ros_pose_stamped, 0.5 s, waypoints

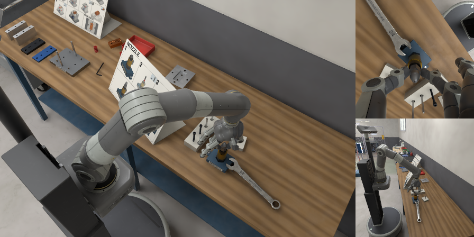R 498 -254 135, 0 0 -100, -76 65 0, 21, tips 0 -23 176, 30 95 176, 0 21 178, -30 95 176. Base. Camera -120 -545 1237, 43 39 -81, 68 -74 1
pose: {position: {x: 0.4976, y: -0.2537, z: 0.1346}, orientation: {x: -0.418, y: 0.908, z: 0.000, w: 0.002}}
gripper: {position: 0.0207}
thumb: {thumb_x: 0.0000, thumb_y: -0.0228, thumb_z: 0.1759}
index: {index_x: 0.0303, index_y: 0.0951, index_z: 0.1760}
middle: {middle_x: 0.0000, middle_y: 0.0212, middle_z: 0.1780}
ring: {ring_x: -0.0303, ring_y: 0.0949, ring_z: 0.1759}
base: {forward: 0.0000, left: 0.0000, turn_left: 0.000}

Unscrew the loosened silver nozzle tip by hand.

pose: {position: {x: 0.4976, y: -0.2536, z: 0.1343}, orientation: {x: -0.457, y: 0.890, z: 0.000, w: 0.002}}
gripper: {position: 0.0332}
thumb: {thumb_x: 0.0000, thumb_y: -0.0292, thumb_z: 0.1760}
index: {index_x: 0.0303, index_y: 0.1128, index_z: 0.1664}
middle: {middle_x: 0.0000, middle_y: 0.0267, middle_z: 0.1781}
ring: {ring_x: -0.0303, ring_y: 0.1110, ring_z: 0.1674}
base: {forward: -0.0001, left: 0.0000, turn_left: 0.000}
